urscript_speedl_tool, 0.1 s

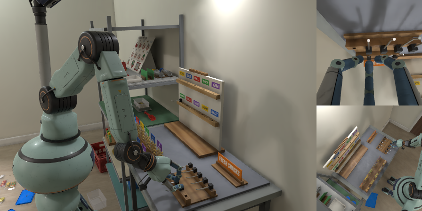R 60 547 764, 68 67 31, 0 -42 91, 22, tips 0 -25 147, 20 12 147, 8 -5 130. Base. Camera 636, -1 31 95, 100 4 0

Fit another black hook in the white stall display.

speedl(in_tool([0.034, -0.019, 0.046, 0.00, 0.00, 0.00]), a=5)
rq_move(215)
set_thumb([0.000, 0.000, 0.000])
set_index([0.000, 0.000, 0.000])
set_middle([0.000, 0.000, 0.000])
set_base([0.000, 0.000, 0.00])
